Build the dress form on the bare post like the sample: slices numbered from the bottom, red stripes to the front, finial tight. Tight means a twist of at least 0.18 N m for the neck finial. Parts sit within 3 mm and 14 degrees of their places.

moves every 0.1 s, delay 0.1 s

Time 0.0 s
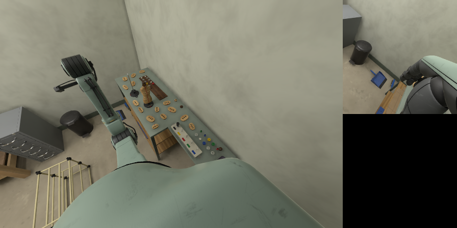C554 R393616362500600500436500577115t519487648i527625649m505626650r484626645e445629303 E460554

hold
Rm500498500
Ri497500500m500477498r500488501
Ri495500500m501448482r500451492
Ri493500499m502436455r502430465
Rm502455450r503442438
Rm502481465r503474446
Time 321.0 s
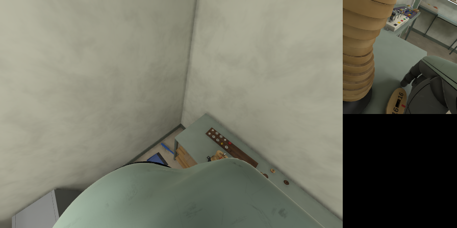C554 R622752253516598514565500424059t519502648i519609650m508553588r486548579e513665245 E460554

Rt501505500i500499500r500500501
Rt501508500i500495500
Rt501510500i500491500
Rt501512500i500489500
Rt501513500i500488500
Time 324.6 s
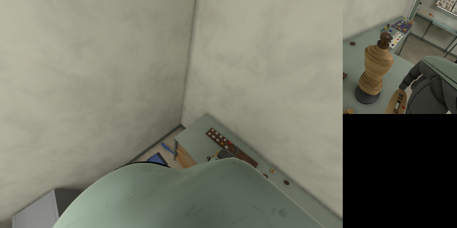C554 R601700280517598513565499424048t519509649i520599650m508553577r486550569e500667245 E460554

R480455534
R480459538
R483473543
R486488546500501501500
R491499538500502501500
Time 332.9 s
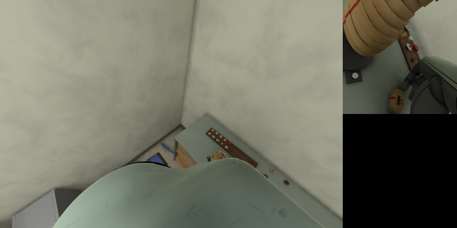C554 R625754297529595493523500597031t520522636i521591637m508553587r487549577e532659250 E460554

Rt501503499i500497499m500500497r500501498
Rt501504499i501496499m500500496r500500496
Rt501503499m500500496
R498501499i500499499m500500496r500500497
R498499499t501500499r500500497
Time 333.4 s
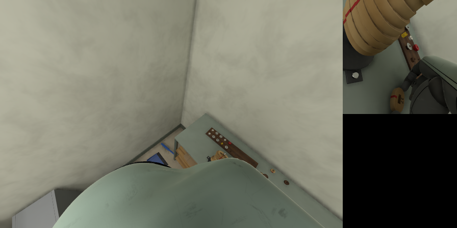C554 R624755297529596493523500597027t521525634i521588635m508553583r487549575e532659250 E460554

R499498499t500497500i500503500m500500496r500501497
R500499500t500497499m500500499r500501499
R501501500t500496500i500504500m500500507r500500507
R501503500
Rm500500507r500499506
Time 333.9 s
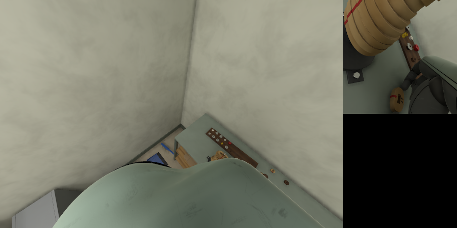C554 R624755297529596493523500597032t521521633i521592634m508553587r487549578e532659250 E460554

Rt498499500
hold
Rt499499500i499501501
R499502500t502502496i500499497
R500503500t503505495i501495496
R500505500t502508496i501492496
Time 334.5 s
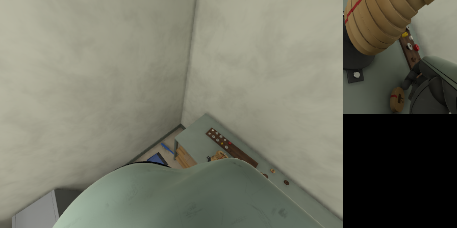C554 R624755297529596493523500597030t521522630i522590632m508553589r487548580e533659250 E460554

R501504499t501510499i501490499
R500503499t500499500i500500499
Rt500500499i500499499m500500497r500500497
R500504499t500502499i500497499m500500496r500500496
hold
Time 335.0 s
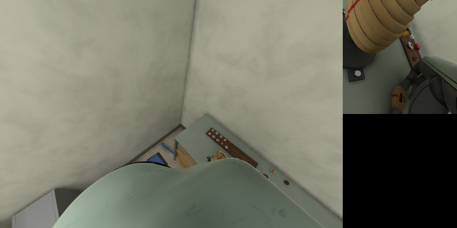C554 R625756297529596493523500597025t522526628i522587629m508553587r487548577e534658251 E460554

R499502499t501504499i501495500m500500496r500500497
R499501499t501504499m500500496r500500497
R499499499t501505499m500500496r500500497
R499491500m500500496r500501497
R499481501i500495499m500500496r500501497
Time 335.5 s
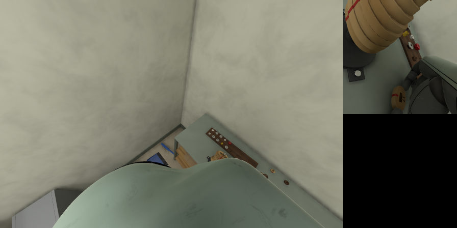C554 R624755297529596493523500597023t522527628i523586630m508553581r487549572e532659250 E460554

R497471503500502500500
R495465505500505500500m500501497r500501497
R493461507500506500500
R491457508500506500500
R490453509500507500500r500502498
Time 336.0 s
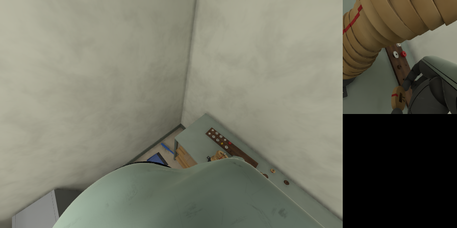C554 R621735300528596491531500595024t522527629i522586630m508554576r487550569e520663248 E460554

R489449510500508500500
R486446511500508500500
R483444510500508500500
R480443510500509501500
R475445512500509501500
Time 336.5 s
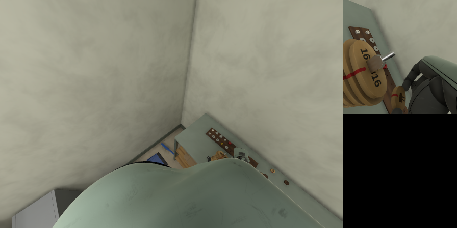C554 R613705305527595487546499589024t522527629i522586630m508554576r487552567e511665248 E460554

R470448514499509501500
R463455517499510501500
R458462521500511500500
R454470525500510500500
R452478528500508501500
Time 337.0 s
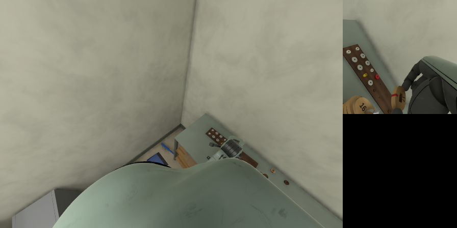C554 R592682314524595482562499579024t522527629i522586630m508554576r487552567e505666249 E460554

R452484530500507501500
R454488530499507501500
R463491525500505501500
R475494518500503501500
R486498510500502501500
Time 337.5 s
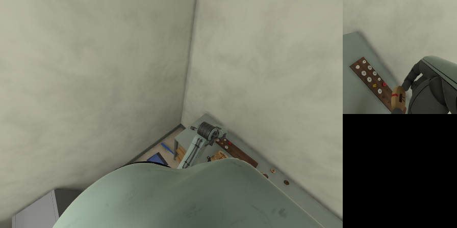C554 R570676327522595479570499571024t522527629i522586630m508554576r487552567e502666253 E460554

hold
hold
hold
hold
R500501500
R500504500e500505501
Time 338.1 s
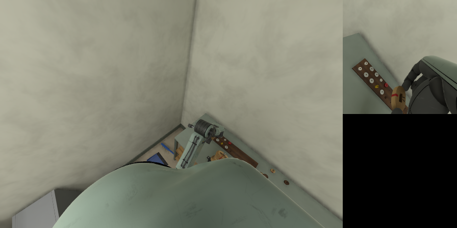C554 R569676328521595479571500571024t522527629i522586630m508554576r487552567e501666253 E460554

R500509500e501510501
R500513500e500514501
R500517500e500517500
R500521500e500520499
R500524500e499521498
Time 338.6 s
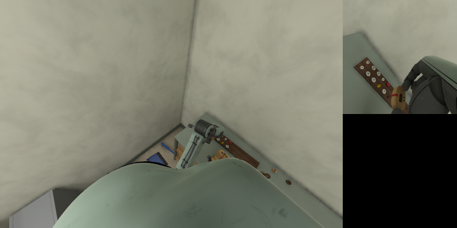C554 R569676328521595479571500571024t522527629i522586630m508554576r487552567e501667253 E460554

R500525500e499521498
R500523500e499521499
R499520500e500521500
R499520500e500521500
R500520500e500521500
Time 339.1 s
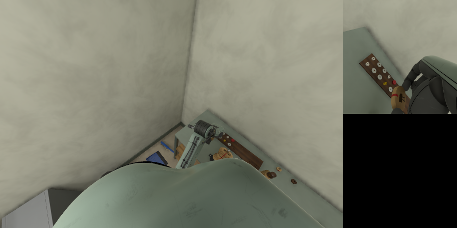C554 R569677328521596479571500571024t522527629i522586630m508554576r487552567e501667253 E460554

R500521500e500520500
R500520500e500520500
R500520500e500520500
R500519500e500520500
R500519500e500520501
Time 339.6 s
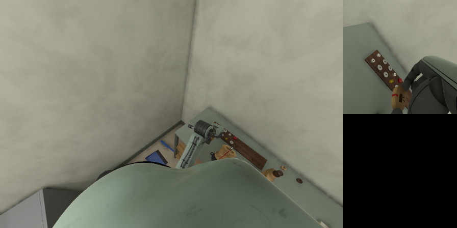C554 R569677328521595479570500571024t522527629i522586630m508554576r487552567e501667253 E460554

R500520500e500520500
R500520499e500520500
R500521499e500520500
R500520500e500520501
R500520500e500520501
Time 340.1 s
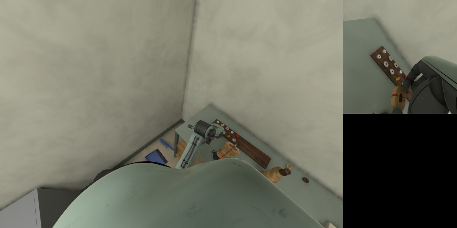C554 R569678328521595479571500571024t522527629i522586630m508554576r487552567e501667253 E460554

R500520500e500520500
R500519500e500520501
R500520500e500520500
R500520500e500520500
R500520500e500520500
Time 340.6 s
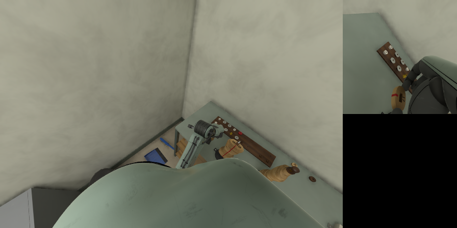C554 R569677328521595479571500571024t522527629i522586630m508554576r487552567e501667253 E460554

R500519500e500520501
R500519500e500520501
R500520500e500520500
R499519500e500520500
R499517500e501520502
